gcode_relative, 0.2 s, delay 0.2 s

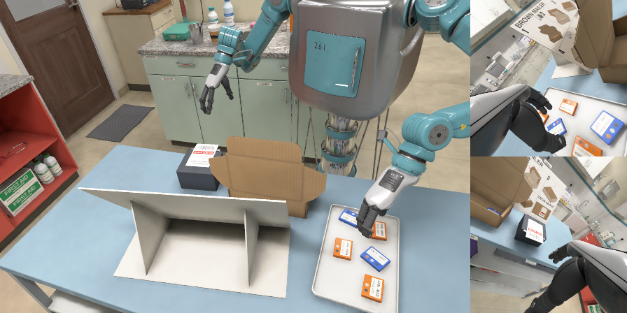R 381 -279 143, 0 0 -100, 100 0 0, 96, tips 15 -12 123, 21 106 124, 4 106 125. L 505 342 94, -1 0 -100, -99 10 1, 56, tips 15 -12 124, 21 -82 125, 4 -82 125. Base. Camera 1012 478 676, -52 -59 -62, -69 72 -11

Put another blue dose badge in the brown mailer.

T2 G91 G1 X4.9 Y6.1 Z-17.8 A0.4 B-0.2 C-1.2 S55.7
